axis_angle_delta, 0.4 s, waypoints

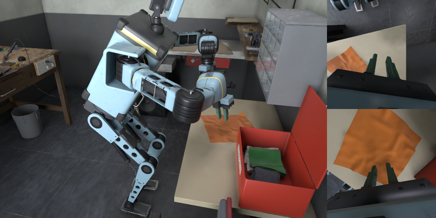R 490 -120 77, 23 8 -97, 84 -51 15, 26. L 393 146 128, 7 -4 -100, 43 90 0, 26. Base. Camera 430 -1146 672, -19 85 -49, 97 22 0

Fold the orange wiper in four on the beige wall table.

right position: -2.9 -6.8 0.1; rotation: -0.24 0.26 0.94 26.2
left position: -1.0 -9.4 -2.9; rotation: 0.04 0.09 -1.00 25.5
base: 0.0 0.0 0.0
